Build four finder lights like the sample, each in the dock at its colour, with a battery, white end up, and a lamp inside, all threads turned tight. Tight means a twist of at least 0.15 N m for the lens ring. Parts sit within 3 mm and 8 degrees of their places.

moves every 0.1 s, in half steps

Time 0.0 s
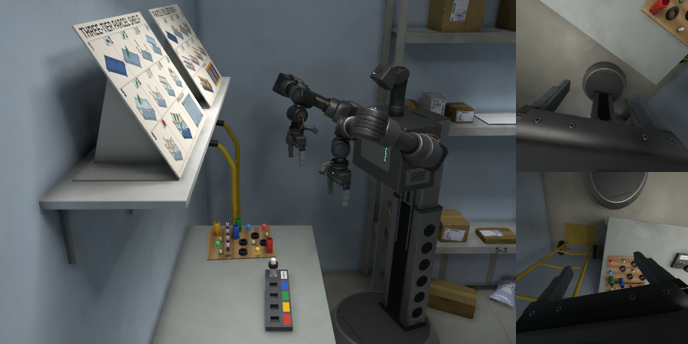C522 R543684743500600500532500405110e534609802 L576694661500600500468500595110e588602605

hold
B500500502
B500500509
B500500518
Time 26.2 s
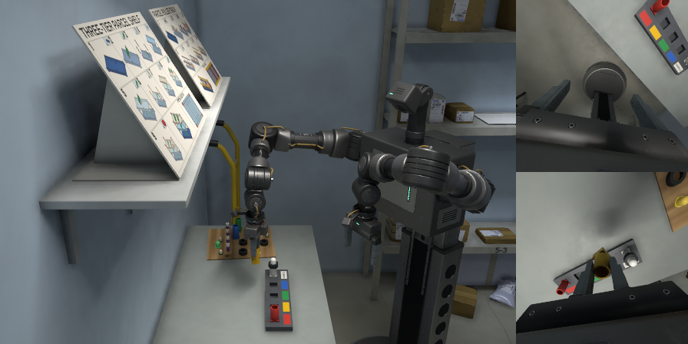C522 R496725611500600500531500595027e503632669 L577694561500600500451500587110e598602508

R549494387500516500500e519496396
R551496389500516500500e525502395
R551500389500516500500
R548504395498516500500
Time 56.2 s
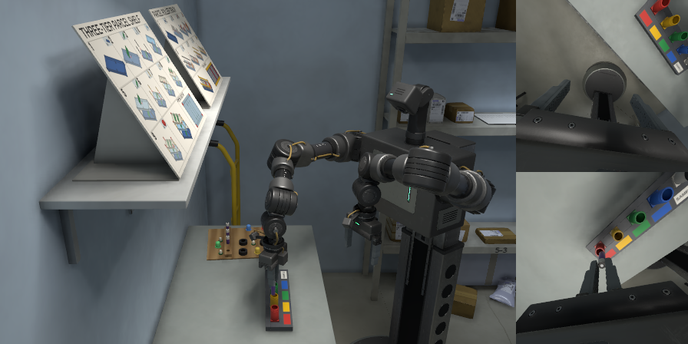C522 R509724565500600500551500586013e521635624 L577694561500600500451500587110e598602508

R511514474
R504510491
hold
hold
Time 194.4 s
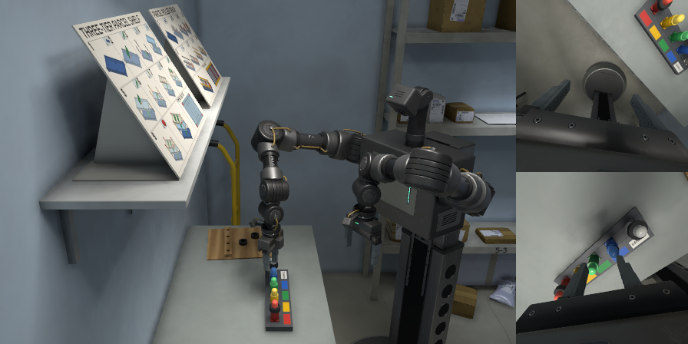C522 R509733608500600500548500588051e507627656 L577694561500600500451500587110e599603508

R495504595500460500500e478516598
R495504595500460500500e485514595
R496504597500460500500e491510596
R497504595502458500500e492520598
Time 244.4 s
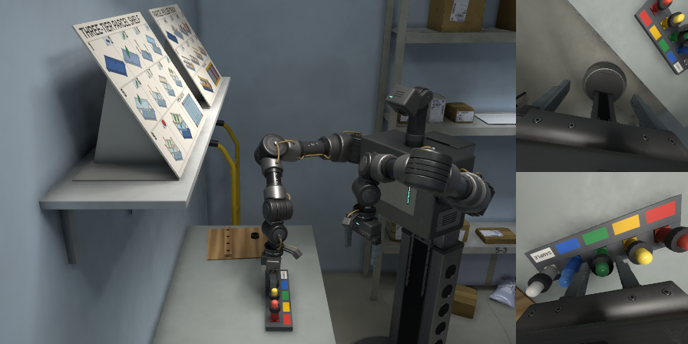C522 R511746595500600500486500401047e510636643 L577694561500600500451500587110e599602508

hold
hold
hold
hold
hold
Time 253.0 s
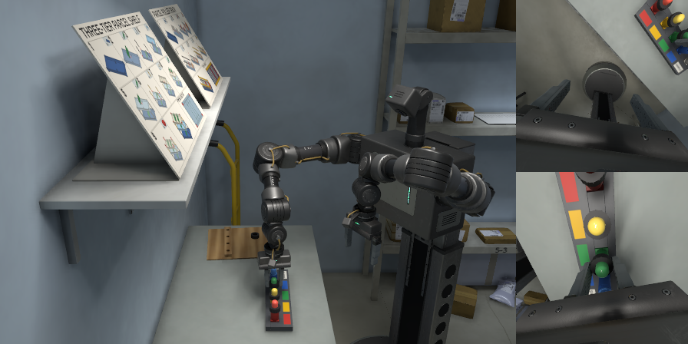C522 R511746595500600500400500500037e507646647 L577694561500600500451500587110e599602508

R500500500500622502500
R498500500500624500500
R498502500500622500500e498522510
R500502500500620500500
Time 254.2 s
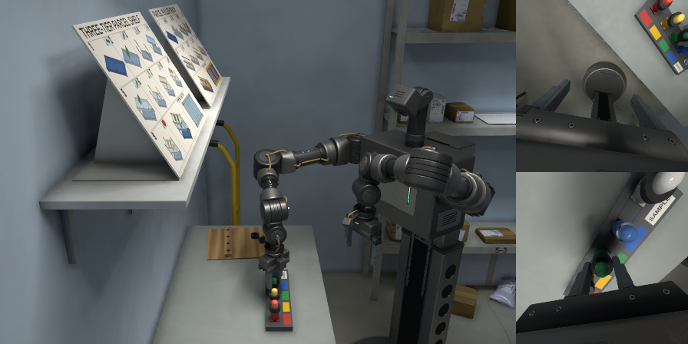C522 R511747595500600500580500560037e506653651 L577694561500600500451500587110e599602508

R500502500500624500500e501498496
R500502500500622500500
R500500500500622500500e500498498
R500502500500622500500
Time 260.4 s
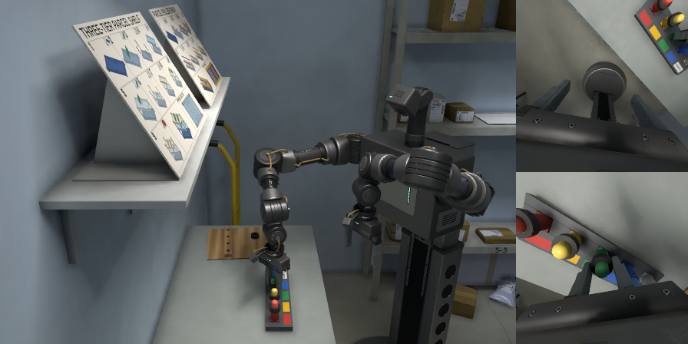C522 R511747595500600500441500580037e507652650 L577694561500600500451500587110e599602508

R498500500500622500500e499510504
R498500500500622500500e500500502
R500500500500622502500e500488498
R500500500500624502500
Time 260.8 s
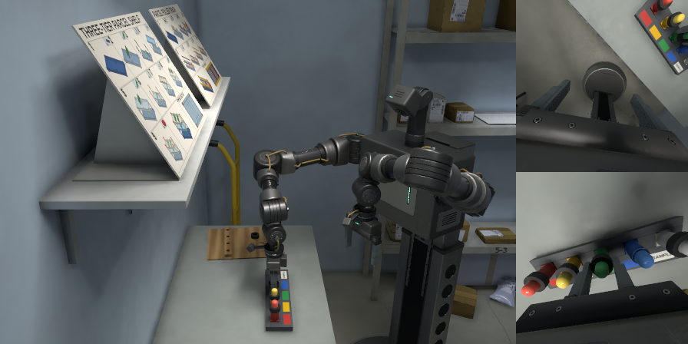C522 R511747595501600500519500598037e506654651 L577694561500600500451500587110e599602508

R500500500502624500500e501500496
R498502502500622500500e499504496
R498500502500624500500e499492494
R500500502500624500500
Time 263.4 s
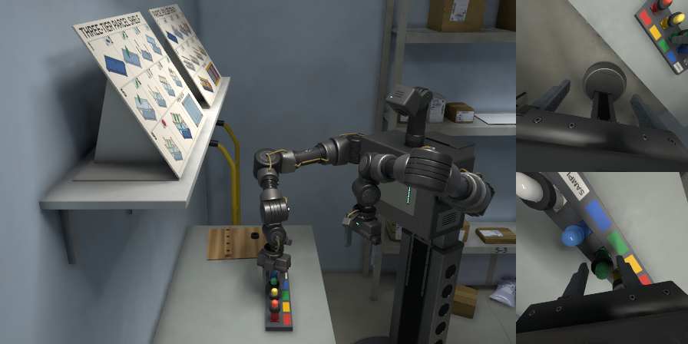C522 R511747595500600500594500466051e507652650 L577694561500600500451500587110e599602508

R502500500500378500500
R500496500500384500500e502470488
R500484500500422500500
R500466500500466500500
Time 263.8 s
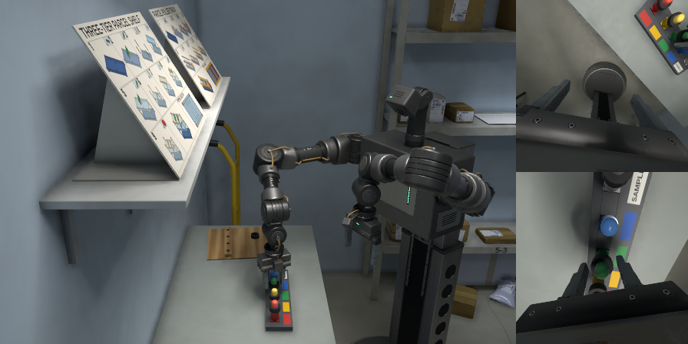C522 R511747595500600500594500533051e507647648 L577694561500600500451500587110e599602508

R499446504500492500500
R500434510500494500500
R496440532500484500500
R493460560500472500500
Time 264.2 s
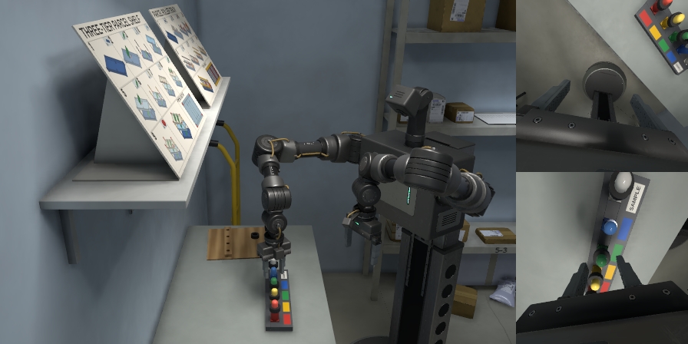C522 R511736596500600500590500543051e506638652 L577694561500600500451500587110e599602508

R487478581500462500500e484470578
R485492593500460500500e487474581
R486502597500458500500
R487506595500458500500
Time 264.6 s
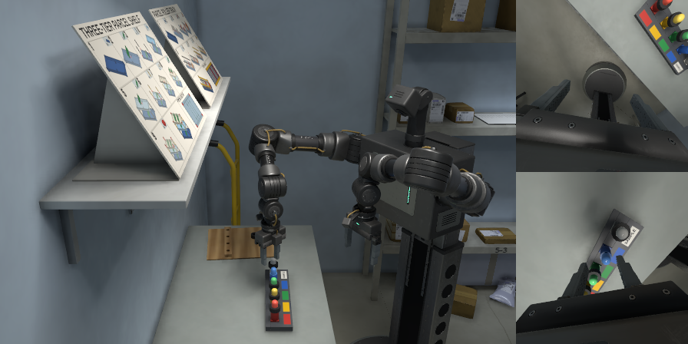C522 R508733615500600500575500566051e503634668 L577694561500600500451500587110e599603508

R489506596500458500500
R487506595500458500500
R487506595500458500500
R487508595502458498500
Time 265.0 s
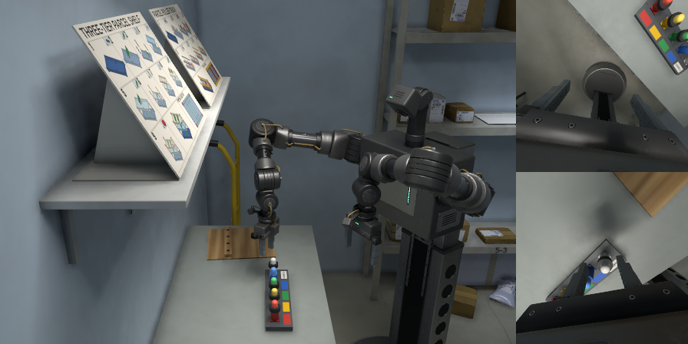C522 R506734634500600499553501585051e503633687 L577694561500600500451500587110e600603508

R489510596502458500500e511516596
R487512593500458500500
R487518593500458500500
R487522593500458500500e523522586
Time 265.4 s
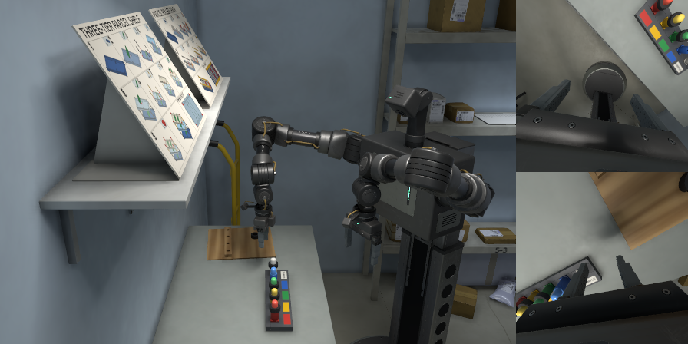C522 R503736652500600499526501597051e506637705 L577694561500600500451500587110e600603508

R489524592502458500500e527532588
R487524591502458500500
R487524591500458500500
R487522591500458500500
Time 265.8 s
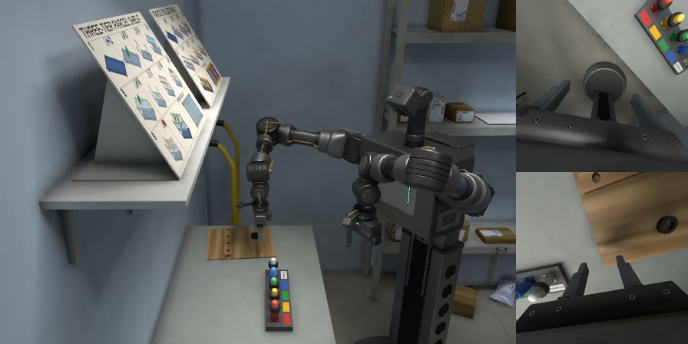C522 R500741670500600500497500600051e512642722 L577694561500600500451500587110e599603508

R487522593500458500500e543526577
R487524593500458500500
R487526593500458500500
R487526591500456500500
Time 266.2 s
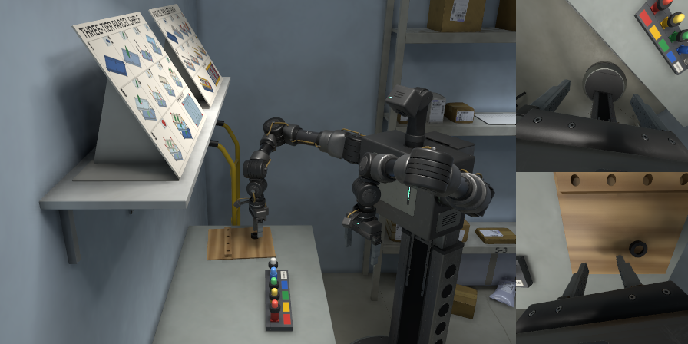C522 R498746689501600500469501595051e521646736 L577694561500600500451500587110e600603508

R488528587500458502500
R489532581500460502500
R492532564502470500500
R494528542502480500500
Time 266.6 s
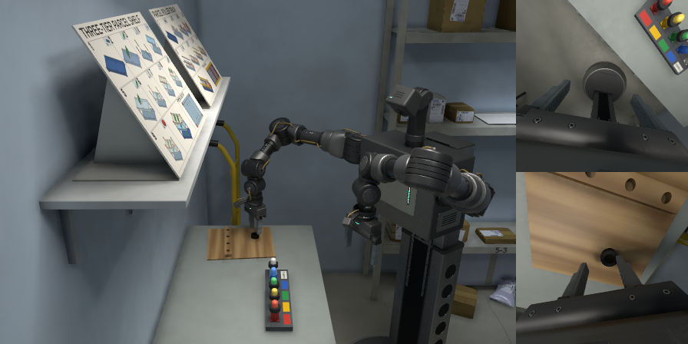C522 R496752705501600500446500584051e527649744 L577694561500600500451500587110e600603508

R497518518
hold
hold
hold
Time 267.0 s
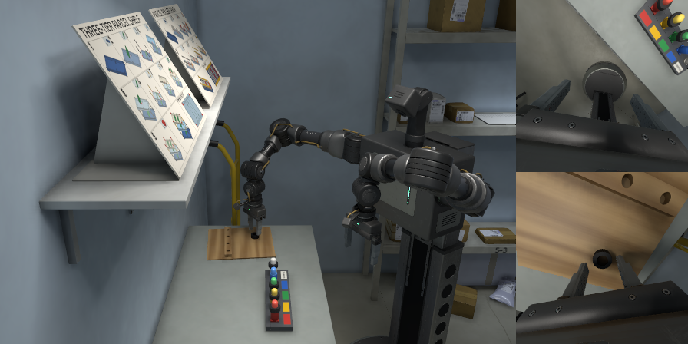C522 R495754707500600500443500582051e528650745 L577694561500600500451500587110e600603508

hold
hold
R500512500
R500526500
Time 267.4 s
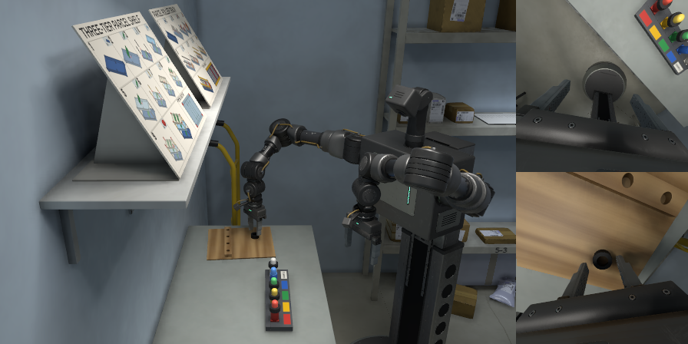C522 R495756707500600500443500582051e528650745 L577694561500600500451500587110e600603508

R500534502
R500530502
R502518500
hold
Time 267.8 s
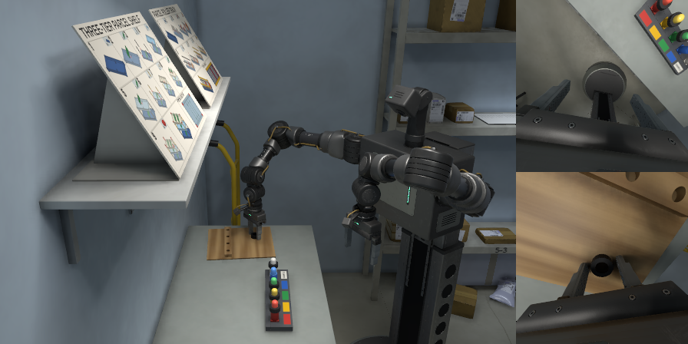C522 R495761707500600500443500582051e526652743 L577694561500600500451500587110e600603508

hold
hold
R500500500
R500500500500500500480
hold
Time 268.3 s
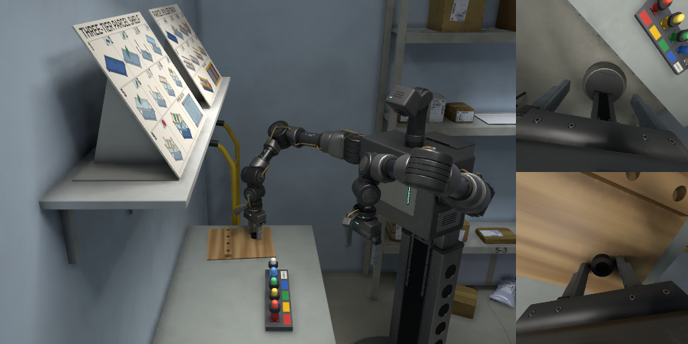C522 R495761707500600500443500582049e526652743 L577694561500600500451500587110e600603508

hold
hold
hold
hold
R500492500
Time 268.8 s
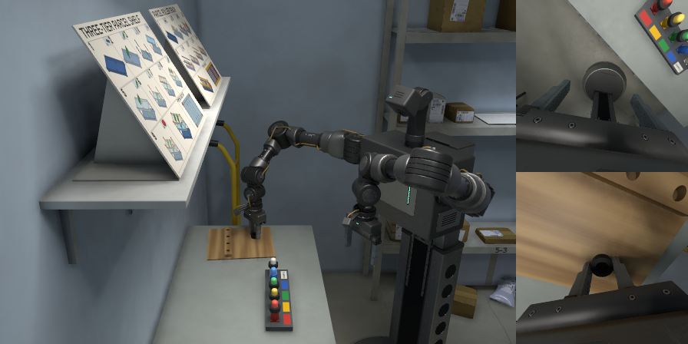C522 R495761707500600500443500582037e526652743 L577694561500600500451500587110e600603508

R500478500
R502460490500494500500
R503446474500482500500
R507444452500470500500
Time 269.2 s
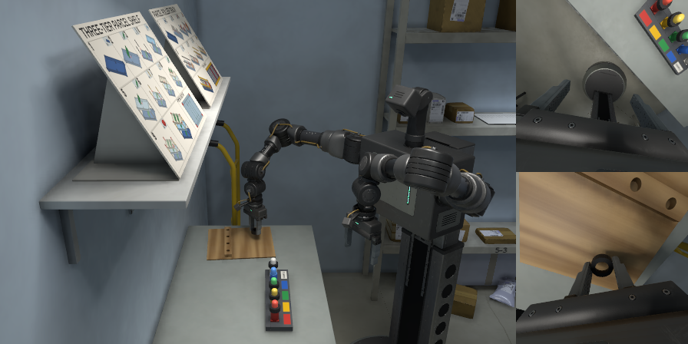C522 R496754705500600500439500579037e527650744 L577694561500600500451500587110e600603508

R511452431500464500500
R513462417500462500500
R516470411500460498500
R515472409500458498500
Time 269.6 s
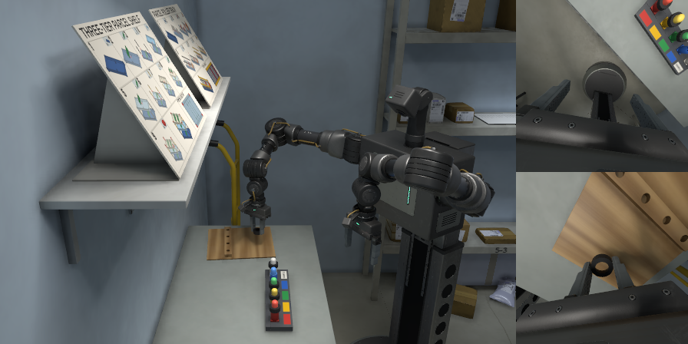C522 R498745688500600500419500558037e522647738 L577694561500600500451500587110e600603508

R515474409500458500500
R515476409500460500500
R516476411500460500500
R516476411500460500500
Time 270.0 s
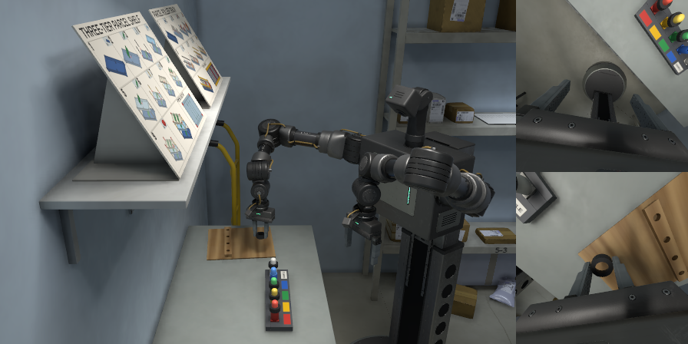C522 R501740671500600501406499533037e513645725 L577694561500600500451500587110e600603508

R517476410498458500500e465478424
R515476409498458498500
R515476409500460498500
R515478409500460500500
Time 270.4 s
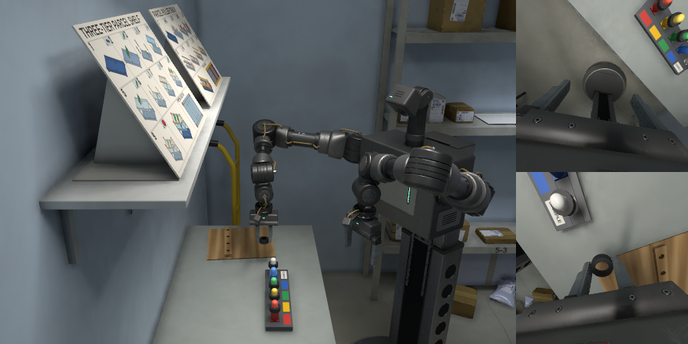C522 R504736653500600500400500505037e507641709 L577694561500600500451500587110e599602508

R517480410500460500500
R515484409500460500500
R515488409498460500500
R517492408498458500500
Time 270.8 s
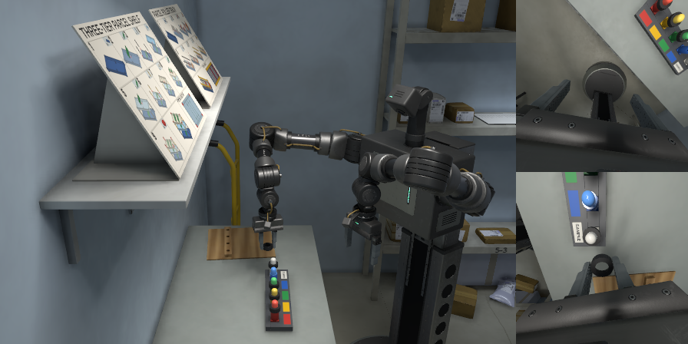C522 R507733635500600500403500477037e503639691 L577694561500600500451500587110e599602508

R517492406498458500500e495484406
R515494407500460500500e499488404
R515498409500462502500e505492405
R514506425500468502500e506504424
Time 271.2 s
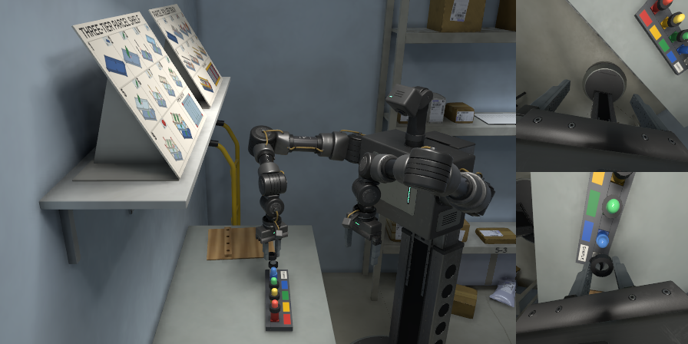C522 R510732619500600500411500455037e503637673 L577695561500600500451500587110e599602508

R510512447500476500500
R505512470
R502510488498496500500
hold
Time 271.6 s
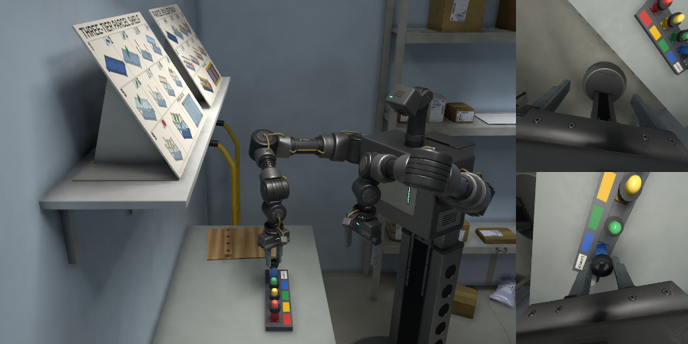C522 R511734611500600500417500445037e503638665 L577694561500600500451500587110e599602508

R500500502
hold
hold
hold
R502518502
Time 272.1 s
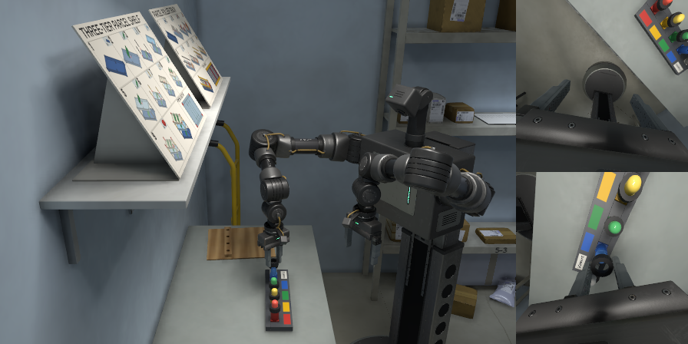C522 R511734611500600500416500445037e503638665 L577694561500600500451500587110e599602508

R502534502
R502548502
R500546500
R502540500
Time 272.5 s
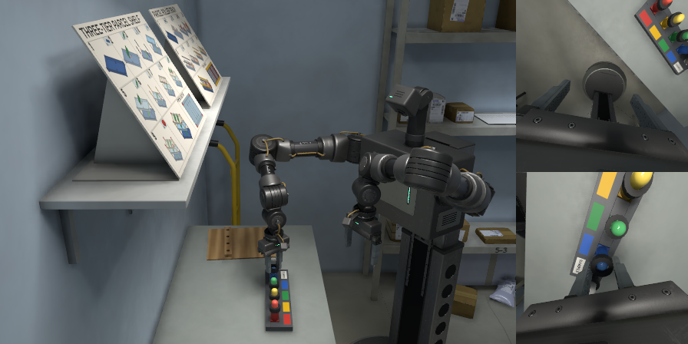C522 R512742611500600500416500445037e503644664 L577694561500600500451500587110e599602508

R500530500
R502518500
R500508500
hold
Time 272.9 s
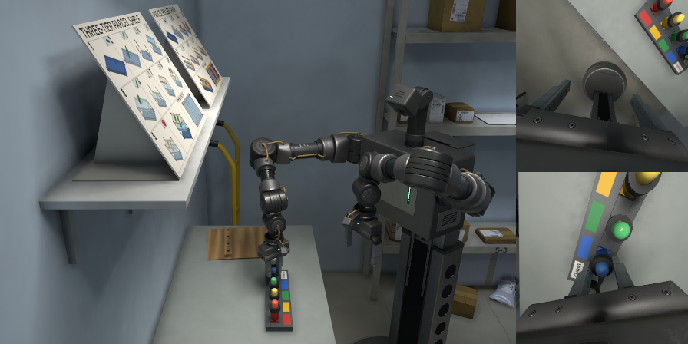C522 R512746611500600500416500445037e503647664 L577694561500600500451500587110e599602508

R500504500502498500500
hold
hold
R500504502500546500500
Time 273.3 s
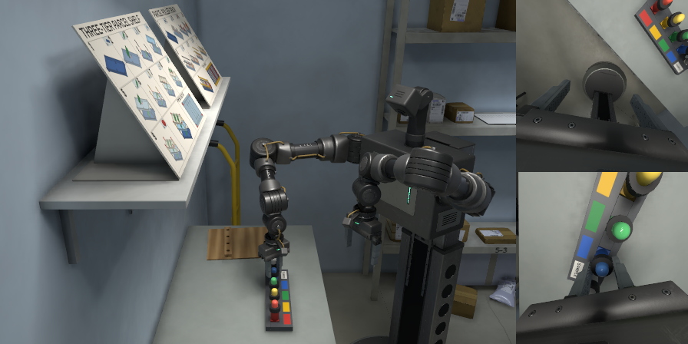C522 R512746611500600500417500445037e503647663 L577694561500600500451500587110e599602508

R500504502500594500500
R500506502500622500500
R500506500500624500500
R500504500500622500500e500518502
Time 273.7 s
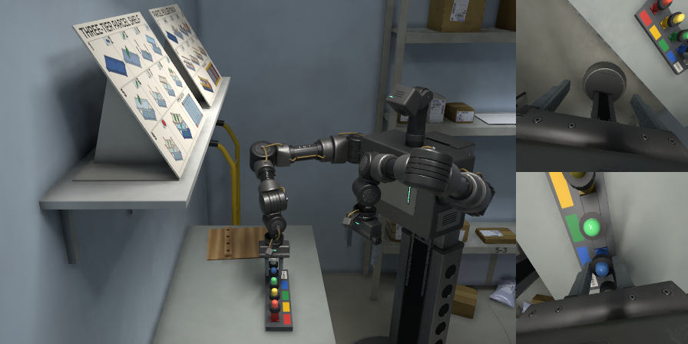C522 R512746611500600500400500501037e503651665 L577694561500600500451500587110e599602508

R500504500500624500500
R500504500500624498500e500502500
R502504500500624498500
R502504500500622500500e500506498
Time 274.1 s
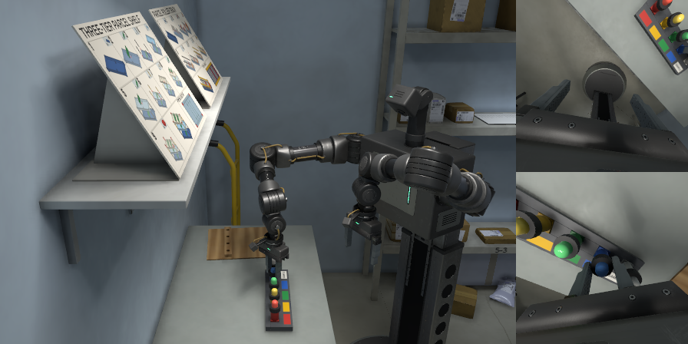C522 R511746611500600500442500581037e503652666 L577694561500600500451500587110e599602508

R502504500500624500500e500502500
R502504500500624498500e500500500
R502504500500624498500
R502504500500624498500e500496498
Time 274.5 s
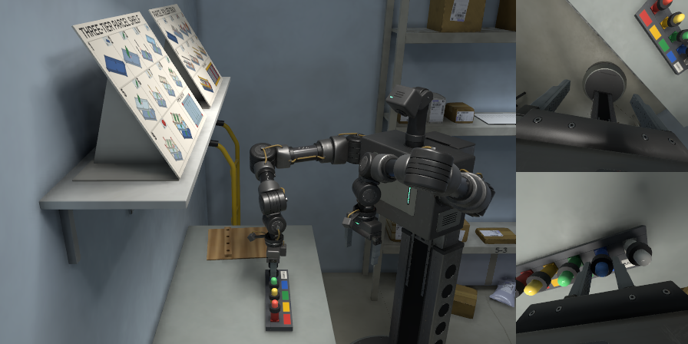C522 R512746611500600500511500599037e503653666 L577694561500600500451500587110e599602508

R500504500498624500500
R502504500500624500500e500504500
R500502500500624500500e500500500
R500502500500622500500e500498500
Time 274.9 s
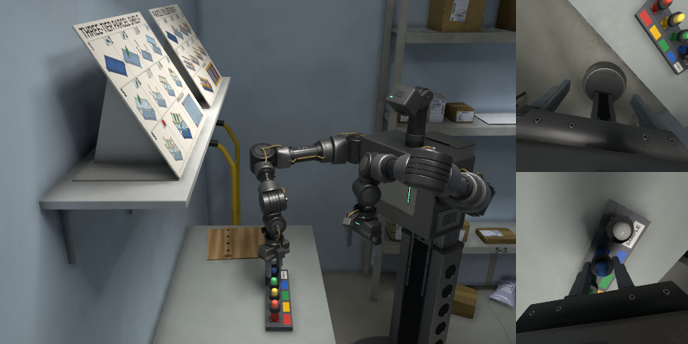C522 R512746611500600500587500550037e503652666 L577694561500600500451500587110e599602508

R500502500498624500500
R500502500498624500500e500500502
R500502500500622500500
R500502500500622500500e500502498
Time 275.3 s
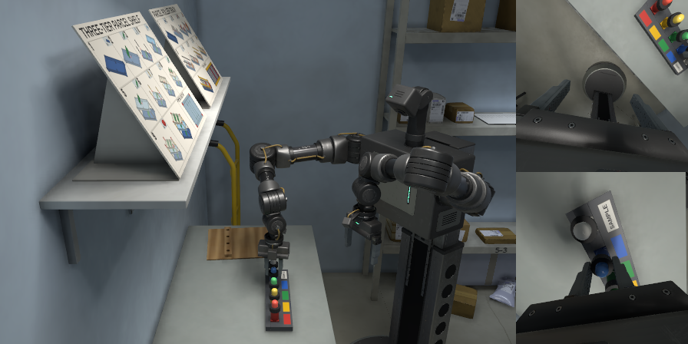C522 R512746611500600500595500470037e503652666 L577694561500600500451500587110e599602508

R500502500500616500500
R500500500500576500500
R500500500500534500500
hold
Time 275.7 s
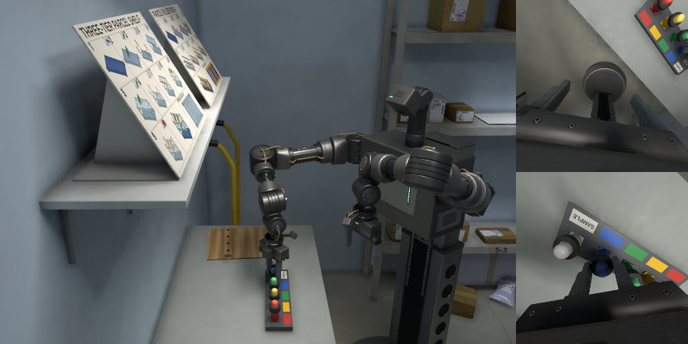C522 R512746611500600500566500425037e503654666 L577694561500600500451500587110e599602508

R500500500500502500500
hold
hold
R500500500500500500510
hold
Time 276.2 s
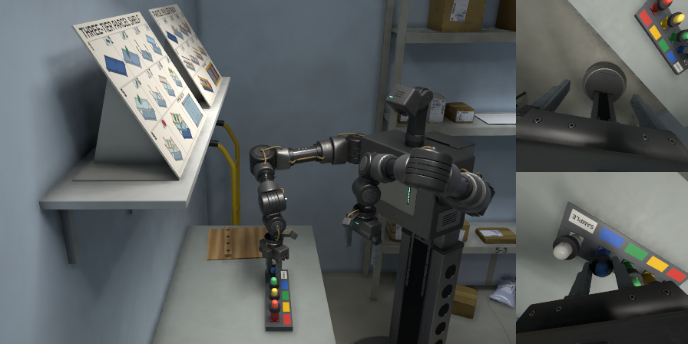C522 R512746611500600500565500424037e503654666 L577694561500600500451500587110e599602508

hold
hold
hold
hold
R502500500500474500500
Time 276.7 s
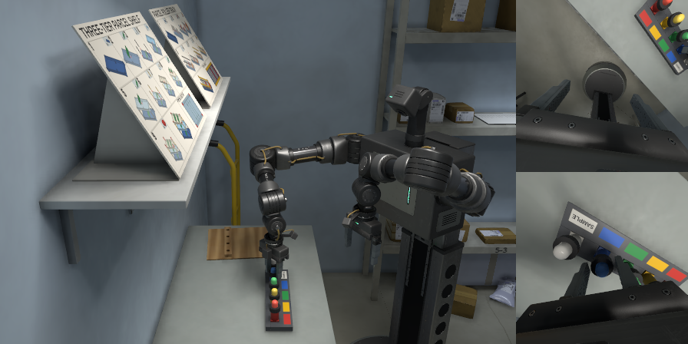C522 R512746611500600500565500424047e503654666 L577694561500600500451500587110e599602508

R502500500500430500500
R500500500500396500500e500480498
R500500500500380500500
R500498500500376500500
